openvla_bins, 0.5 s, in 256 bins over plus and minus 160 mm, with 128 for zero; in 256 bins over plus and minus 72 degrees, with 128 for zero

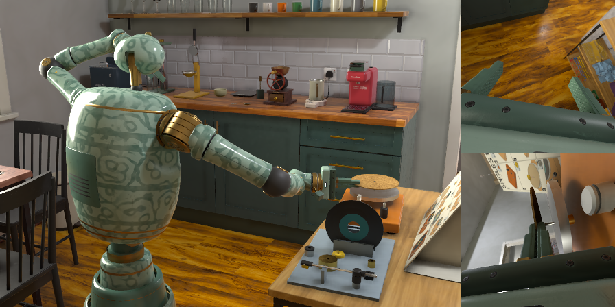R 440 105 1822, 99 2 -11, 1 96 27, 2. L -305 -314 2138, 59 60 54, 52 23 -82, 110. Base. Camera 724, -1 -96 -28

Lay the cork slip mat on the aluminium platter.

128 137 131 128 128 128 1 128 128 128 128 128 128 255 128 128 128
